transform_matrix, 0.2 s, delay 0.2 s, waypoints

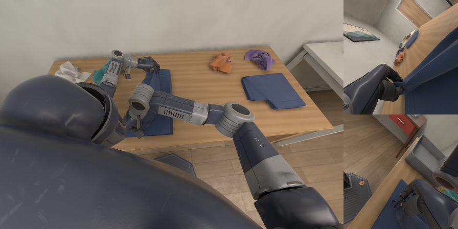R 179 256 896, 13 -19 -97, -56 80 -23, 0, tips 5 47 121, 17 55 125, 4 63 127, -13 54 123, -28 54 109. L 565 415 862, 44 -23 -87, -46 78 -43, 0, tips 11 -46 121, 20 -58 126, 4 -60 126, -13 -51 122, -28 -53 109. Base. Head 29 63. Camera 89 33 1421, 40 21 -89, 48 -88 0
right matrix: -0.822 -0.555 0.128 0.179 -0.570 0.799 -0.191 0.256 0.004 -0.230 -0.973 0.896; gripper: 0.000; thumb: 0.005 0.047 0.121; index: 0.017 0.055 0.125; middle: 0.004 0.063 0.127; ring: -0.013 0.054 0.123; little: -0.028 0.054 0.109
left matrix: -0.777 -0.456 0.435 0.565 -0.584 0.779 -0.227 0.415 -0.236 -0.430 -0.871 0.862; gripper: 0.000; thumb: 0.011 -0.046 0.121; index: 0.020 -0.058 0.126; middle: 0.004 -0.060 0.126; ring: -0.013 -0.051 0.122; little: -0.028 -0.053 0.109
base: 0.000 0.000 0.000
head: 0.498 1.100

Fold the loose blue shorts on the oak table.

right matrix: -0.822 -0.554 0.134 0.171 -0.570 0.796 -0.203 0.269 0.006 -0.243 -0.970 0.869; thumb: 0.020 0.075 0.105; index: 0.020 0.038 0.117; middle: 0.005 0.048 0.120; ring: -0.013 0.052 0.122; little: -0.028 0.055 0.109
left matrix: -0.785 -0.423 0.452 0.561 -0.569 0.782 -0.256 0.420 -0.245 -0.458 -0.854 0.848; gripper: 0.001; thumb: 0.020 -0.074 0.106; index: 0.019 -0.036 0.116; middle: 0.005 -0.047 0.120; little: -0.028 -0.054 0.109
